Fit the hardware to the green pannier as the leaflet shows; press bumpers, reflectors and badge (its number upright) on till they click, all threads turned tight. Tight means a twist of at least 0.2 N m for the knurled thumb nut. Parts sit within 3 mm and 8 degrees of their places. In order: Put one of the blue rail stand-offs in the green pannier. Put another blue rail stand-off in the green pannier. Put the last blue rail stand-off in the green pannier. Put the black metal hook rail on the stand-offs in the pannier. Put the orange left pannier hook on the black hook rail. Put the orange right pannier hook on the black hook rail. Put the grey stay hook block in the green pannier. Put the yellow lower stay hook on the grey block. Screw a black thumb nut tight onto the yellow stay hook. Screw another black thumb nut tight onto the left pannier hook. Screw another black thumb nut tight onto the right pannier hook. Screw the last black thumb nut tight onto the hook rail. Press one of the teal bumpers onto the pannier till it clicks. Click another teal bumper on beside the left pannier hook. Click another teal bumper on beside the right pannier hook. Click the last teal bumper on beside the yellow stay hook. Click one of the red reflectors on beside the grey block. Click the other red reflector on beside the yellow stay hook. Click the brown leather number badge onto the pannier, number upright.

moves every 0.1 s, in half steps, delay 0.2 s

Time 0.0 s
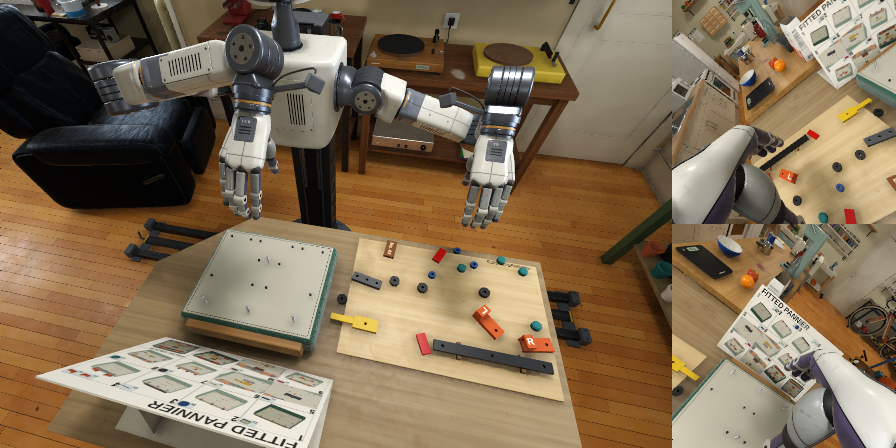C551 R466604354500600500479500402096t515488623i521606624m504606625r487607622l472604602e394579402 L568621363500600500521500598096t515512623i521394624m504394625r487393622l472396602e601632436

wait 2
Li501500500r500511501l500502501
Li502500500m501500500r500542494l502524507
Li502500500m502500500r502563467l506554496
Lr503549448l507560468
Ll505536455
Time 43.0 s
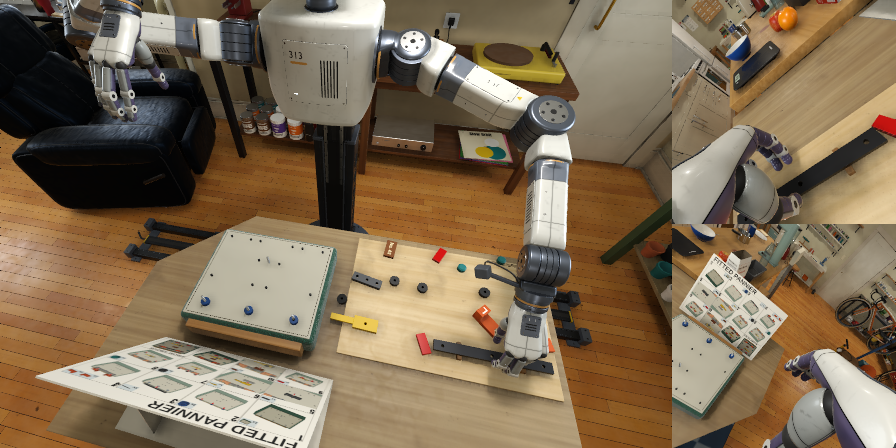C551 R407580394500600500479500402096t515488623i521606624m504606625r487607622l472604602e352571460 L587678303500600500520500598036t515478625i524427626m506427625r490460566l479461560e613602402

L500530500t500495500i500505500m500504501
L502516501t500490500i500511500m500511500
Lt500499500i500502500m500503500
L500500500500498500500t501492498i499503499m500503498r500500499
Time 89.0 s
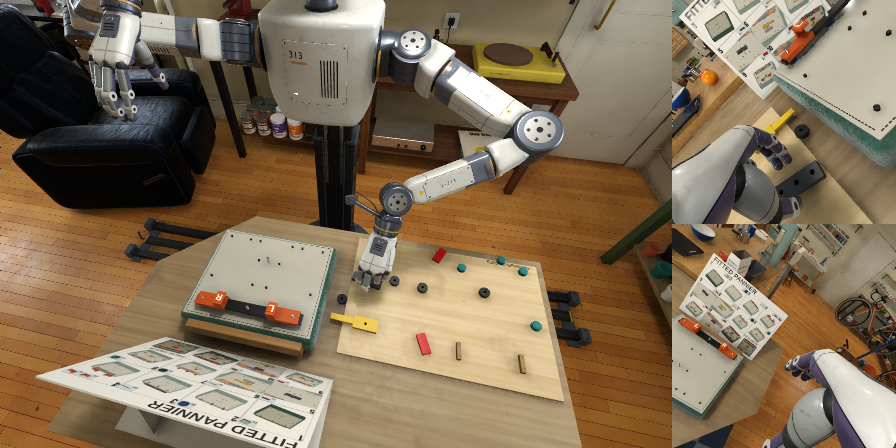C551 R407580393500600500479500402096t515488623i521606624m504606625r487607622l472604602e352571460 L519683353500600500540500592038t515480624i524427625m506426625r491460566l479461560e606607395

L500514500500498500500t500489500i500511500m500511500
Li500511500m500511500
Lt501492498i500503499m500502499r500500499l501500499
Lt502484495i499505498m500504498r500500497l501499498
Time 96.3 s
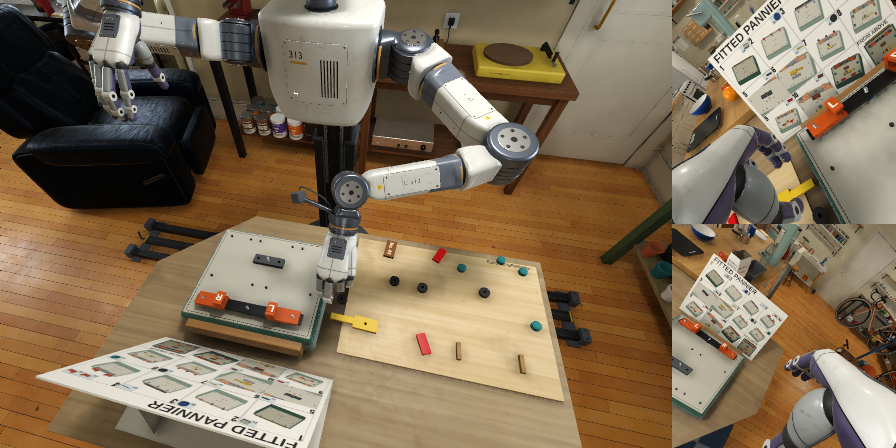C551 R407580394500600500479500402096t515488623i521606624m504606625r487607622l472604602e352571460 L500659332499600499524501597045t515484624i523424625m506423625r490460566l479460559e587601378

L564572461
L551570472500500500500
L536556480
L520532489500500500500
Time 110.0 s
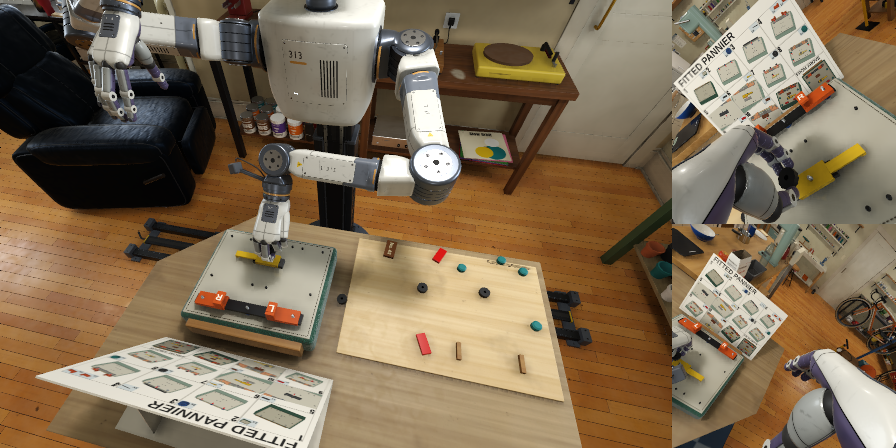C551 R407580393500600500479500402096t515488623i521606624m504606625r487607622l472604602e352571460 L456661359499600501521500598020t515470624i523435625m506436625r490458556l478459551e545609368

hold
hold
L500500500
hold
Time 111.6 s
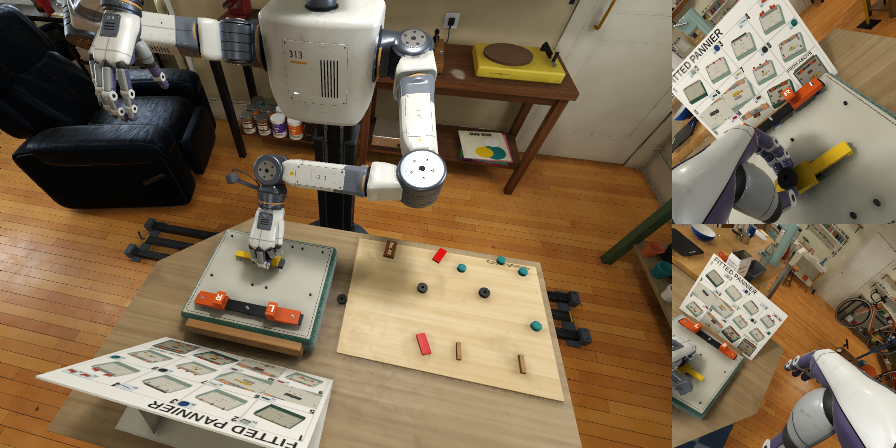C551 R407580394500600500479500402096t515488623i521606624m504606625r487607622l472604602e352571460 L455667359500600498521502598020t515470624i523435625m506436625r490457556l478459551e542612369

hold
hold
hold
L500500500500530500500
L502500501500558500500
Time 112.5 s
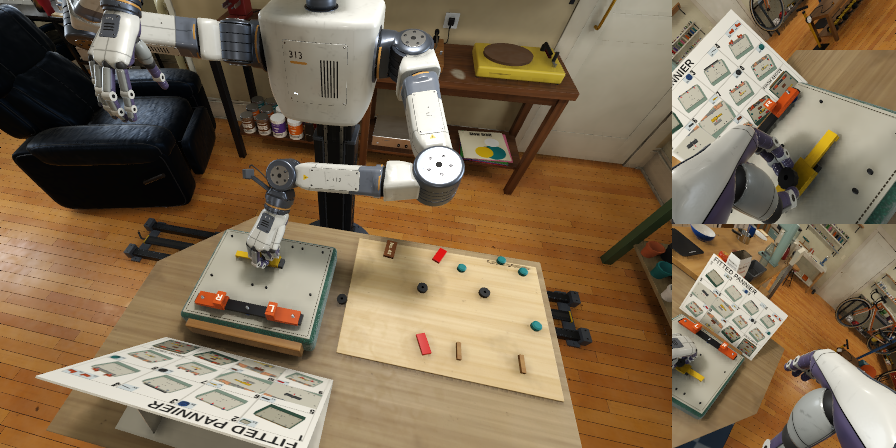C551 R407580393500600500479500402096t515488623i521606624m504606625r487607622l472604602e352571460 L455667359500600498561501579020t515470623i523435625m506436625r490457556l478459551e552608368

L501500498502548501500t500497500i500502500m500501500
L503500497504522501500t500501500i500499500m500499500
L521500489t500503500i499497500m500497500
L537498485502500499500
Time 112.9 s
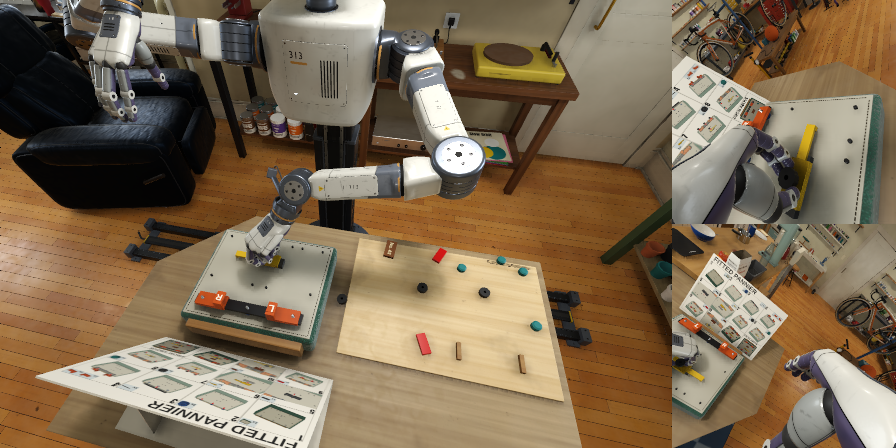C551 R407580394500600500479500402096t515488623i521606624m504606625r487607622l472604602e352571460 L455666359500600499584501554022t516471624i524434626m506435625r490457556l478459551e558603368

L525498500
L498500524i499505499
L478500544i499509499
L469500548500500500500i500511498
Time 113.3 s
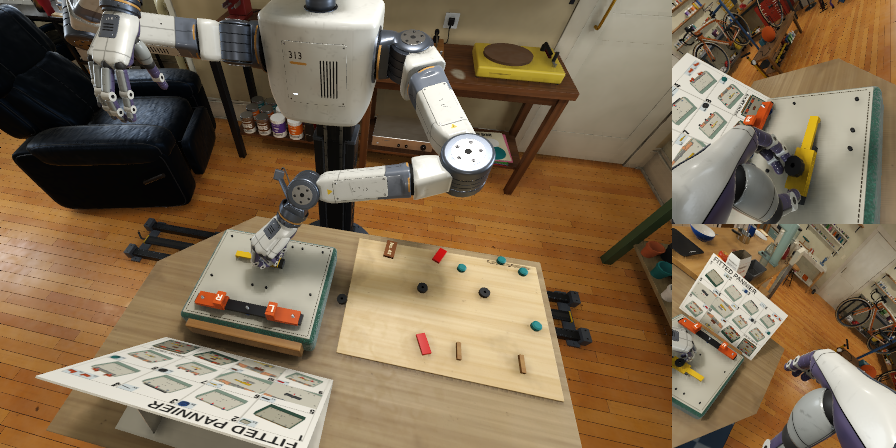C551 R407580393500600500479500402096t515488623i521606624m504606625r487607622l472604602e352571460 L459666359500600500584500554030t515473624i523423626m506433625r490457556l478459551e561603369

L456500526i500512498e454502494
L452500496m501508498
L474498466i500499500m500505498
L506502454t500501500i500496501m500500499r500500503l500501504
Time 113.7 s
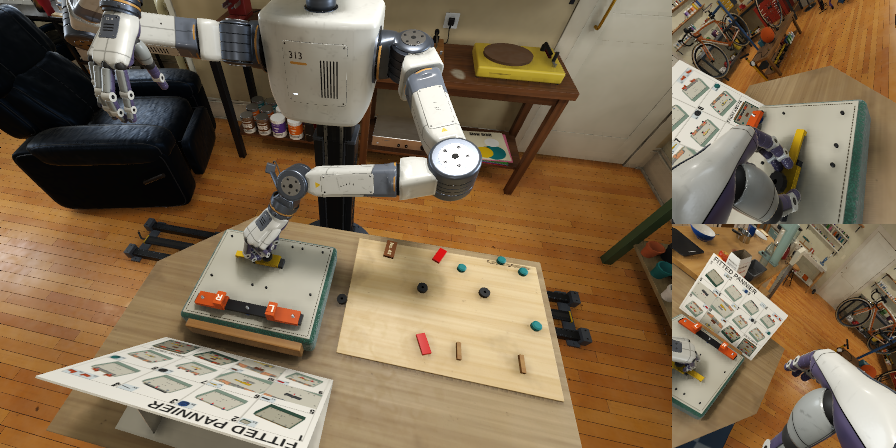C551 R407580394500600500479500402096t515488623i521606624m504606625r487607622l472604602e352571460 L451666363500600500584500554025t515474624i523436625m506432625r490457556l478459551e554603368

L525500451m500498500r500500504l500501503
L535500451t494499500i501498500m500498501l500500503
L548500473t491496500r500500502l500500502
L550502505t490490499
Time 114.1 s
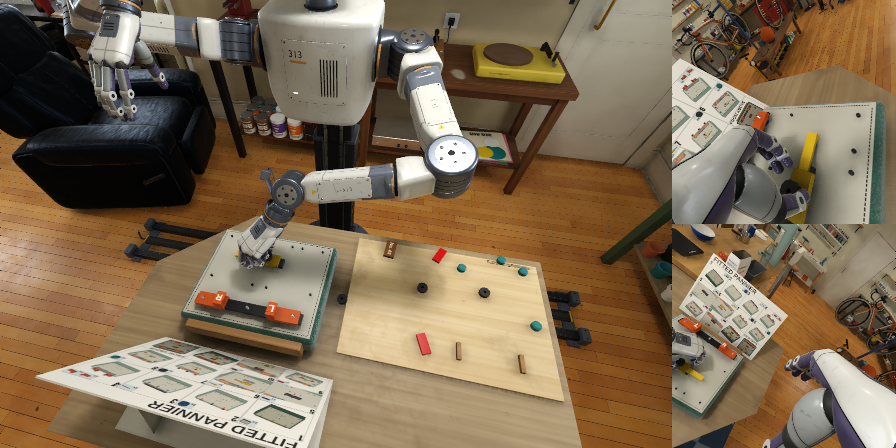C551 R407580394500600500479500402096t515488623i521606624m504606625r487607622l472604602e352571460 L453666356500600501584499554037t523483625i523432625m506431625r490457560l478459555e556602368

L526502536t496496499i500499500r500501502
L494500546t499500500r500500502l500500501e496502499
L472498553r500500502
L465500553i500508499r500501501l501500501
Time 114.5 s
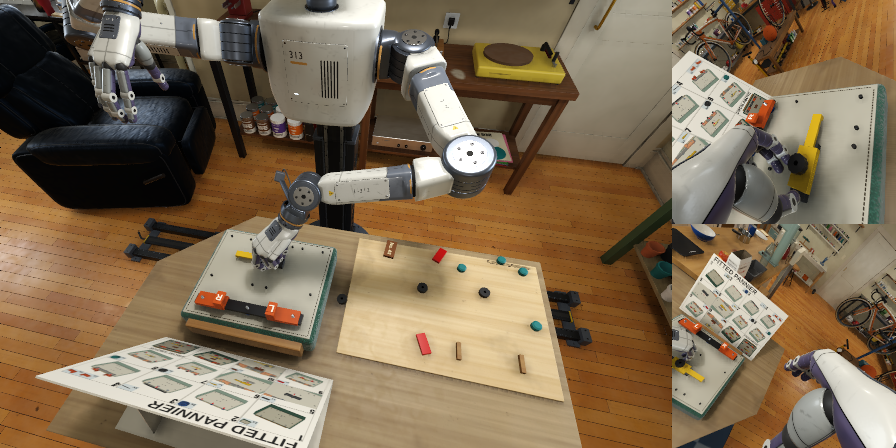C551 R407580393500600500479500402096t515488623i521606624m504606625r487607622l472604602e352571460 L459666358500600500584500555032t513474624i523424626m506431625r490458562l478459556e562603369

L457502524i500509499m501503499r500501501
L453502492i500503500m501507498
L474498464i500499500r500501501l500501501
L505500456m500501500
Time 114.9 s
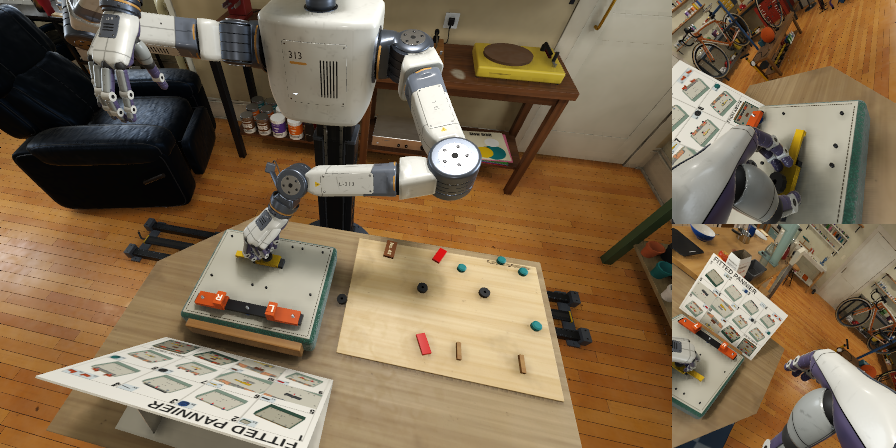C551 R407580394500600500479500402096t515488623i521606624m504606625r487607622l472604602e352571460 L451666363500600500584500554029t514476624i524433625m506431625r490458563l479459557e554604368

L525500453m500499500r500501501
L535500451r500501501l500500501
L548500473t491494499e542490505
L550502507t491490498r500500501e550490507
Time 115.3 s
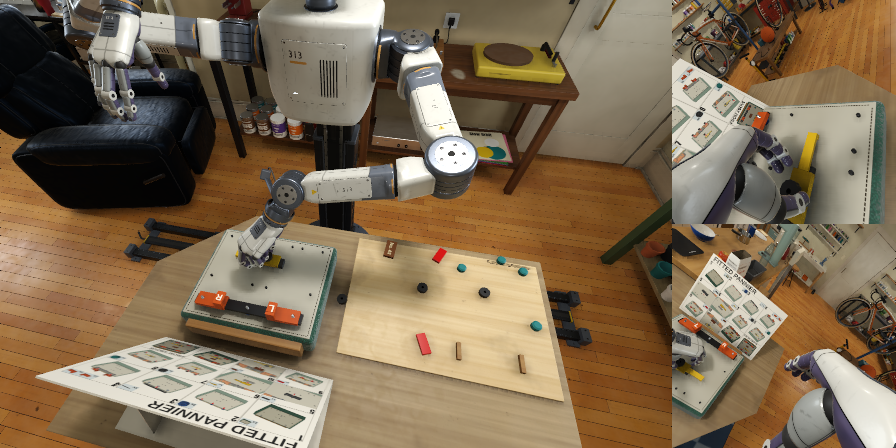C551 R407580394500600500479500402096t515488623i521606624m504606625r487607622l472604602e352571460 L453666356500600500584499554038t521483625i524431625m506431625r490460565l478460558e556603368

L526502536t498497499
L494500546t501500500l501501501
L472500553
L464500552i501508500
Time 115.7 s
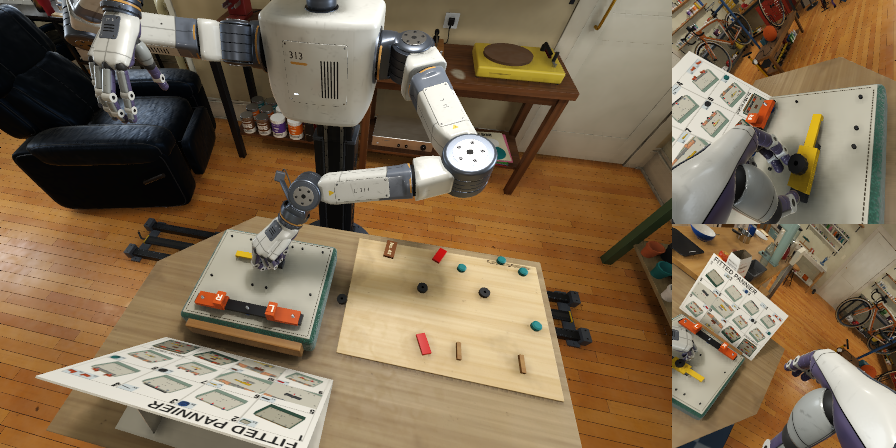C551 R407580393500600500479500402096t515488623i521606624m504606625r487607622l472604602e352571460 L459666358500600499584500555032t514475624i523424626m506431625r490460566l478461559e562602369

L457500524i500509499
L453502490i500503499m501507499
L477500463i500499500
L505500456m500501500
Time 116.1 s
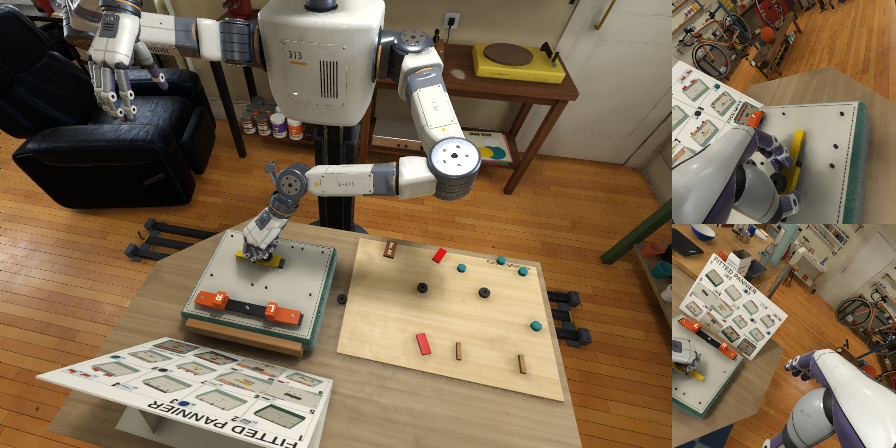C551 R407580394500600500479500402096t515488623i521606624m504606625r487607622l472604602e352571460 L451666363500600500584500554029t515475624i524433625m506430625r490460566l479461560e554604368

L525500453
L532500450t494498500m500499500
L525500459t491495500
Lt490489499
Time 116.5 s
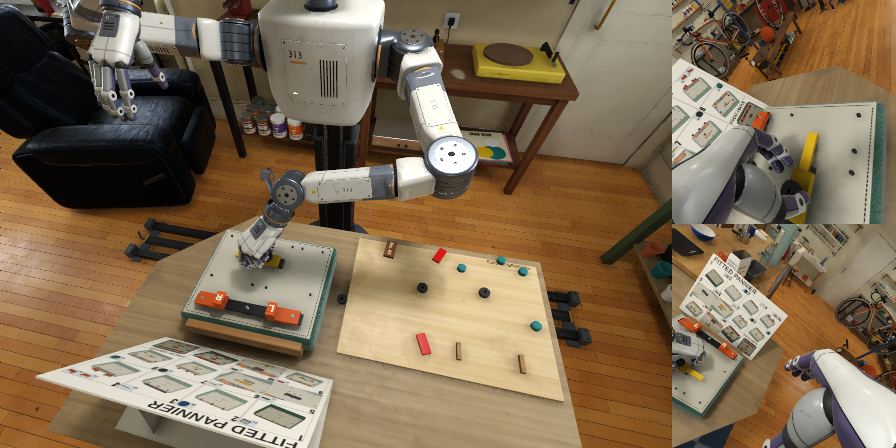C551 R407580394500600500479500402096t515488623i521606624m504606625r487607622l472604602e352571460 L453666356500600500584499554038t522484625i524431625m506431625r490460566l479461560e556603368

Lt497496499
L498500501t500499500
Lt502501500
hold
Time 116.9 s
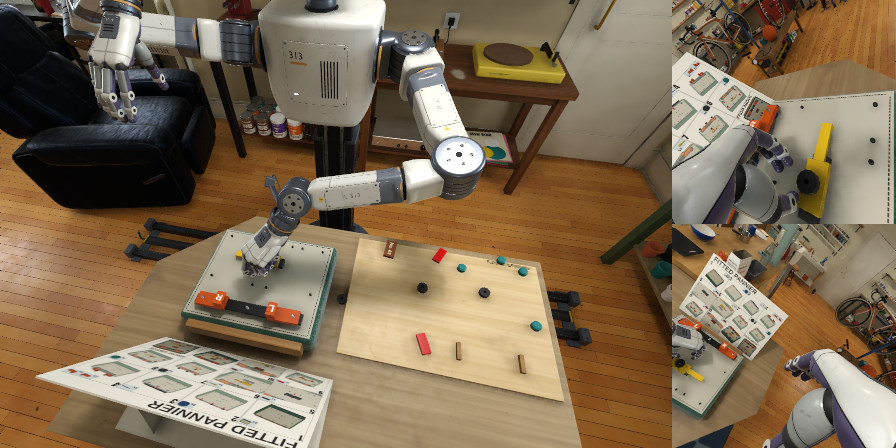C551 R407580393500600500479500402096t515488623i521606624m504606625r487607622l472604602e352571460 L454666352500600500584500554029t513475624i524431625m506431625r490460566l479461560e557603368

L504502501e502490499
L523502514e520496503
L537500532e537502508
L523500545e525510507
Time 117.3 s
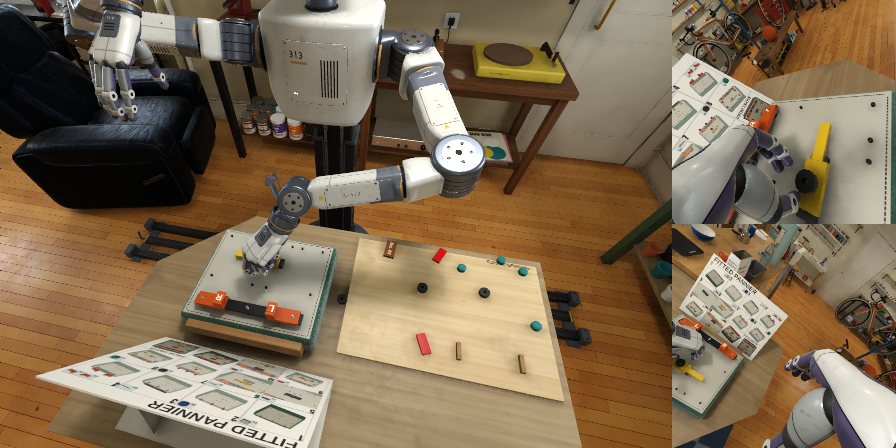C551 R407580393500600500479500402096t515488623i521606624m504606625r487607622l472604602e352571460 L456666353500600500584500554030t515475624i524431625m506431625r490460566l479461560e558602368

L494500546e494508500
L475502549502500501500i500505499e472508497
L467502547i500510498
L456502526i500509499
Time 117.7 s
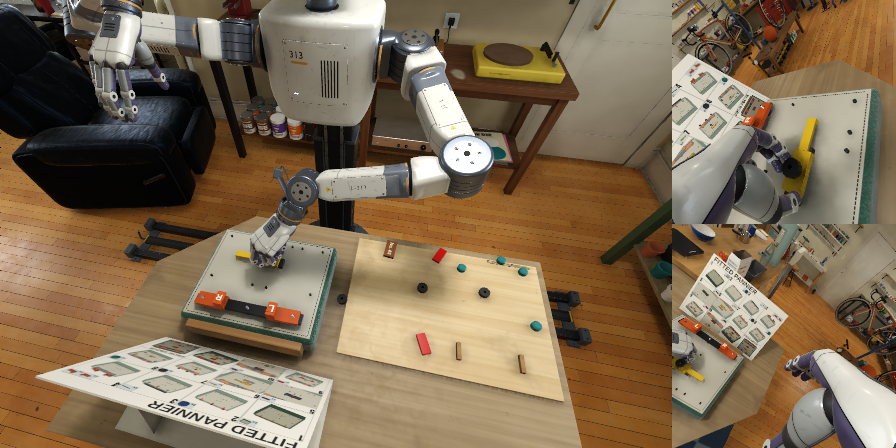C551 R407580393500600500479500402096t515488623i521606624m504606625r487607622l472604602e352571460 L457666360500600499584501555034t515475624i524425626m506427626r490460566l479461560e560603368

L453500492i500502500m500507499
L475498462i500499500
L504500453i500498500m500501500
L525502453m500499500
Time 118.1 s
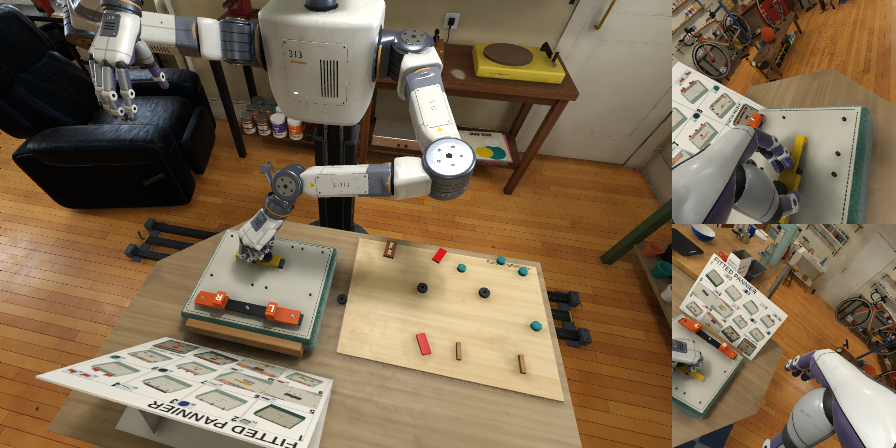C551 R407580394500600500479500402096t515488623i521606624m504606625r487607622l472604602e352571460 L449666361500600500584500555029t515475624i524432625m506431625r490460566l479461560e552604368

L535500453
L550502476
L551502503t490491499
L526502534t496495499e526498505
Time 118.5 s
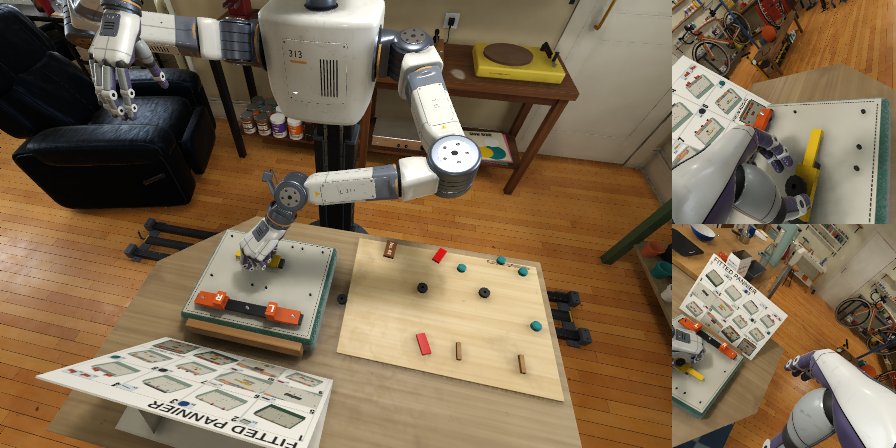C551 R407580394500600500479500402096t515488623i521606624m504606625r487607622l472604602e352571460 L456666355500600500584500555033t517479625i524431625m506430625r490460566l479461560e558603368

L494500546t499499500
L474500553t501501500
L465500553t501501500i500508499
L457502524i500508499m501504499
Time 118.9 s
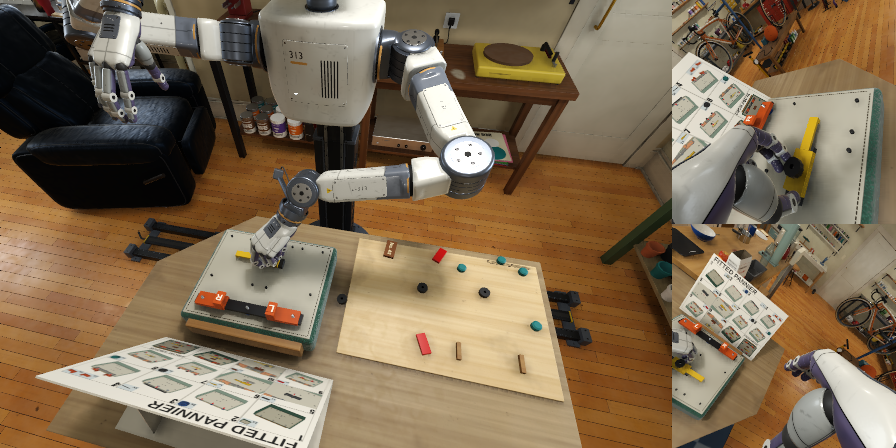C551 R407580393500600500479500402096t515488623i521606624m504606625r487607622l472604602e352571460 L457666361500600500583501555034t514475624i524425626m506427626r490460566l479461560e560604369

L453502490i500502500m501508499
L475500462
L503500455i500499500m500501500
L525500453i500499500m500499500e521486499
